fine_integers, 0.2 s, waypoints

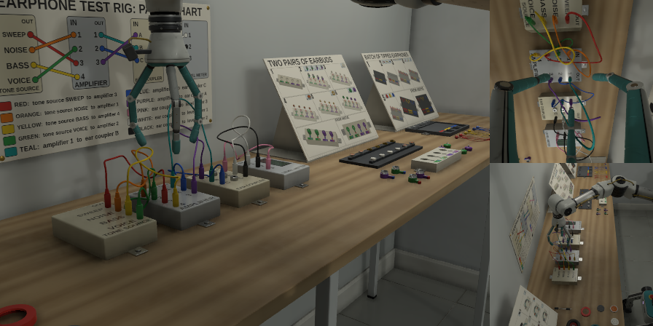R 766 -104 127, 0 -1 -100, 84 -54 0, 99, tips 0 -56 199, 49 28 199, -48 27 200. Base. Camera 66 516 318, 62 -75 -25, -77 -64 0
76562,-10444,12681,27484,15102,-47,9891,0,-5633,19924,4874,2781,19899,-4783,2739,19973,0,0,0

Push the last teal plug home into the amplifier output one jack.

76567,-10475,12919,27473,15105,-61,10065,0,-5650,19950,4967,2849,19939,-5020,2885,19920,-3,7,-1
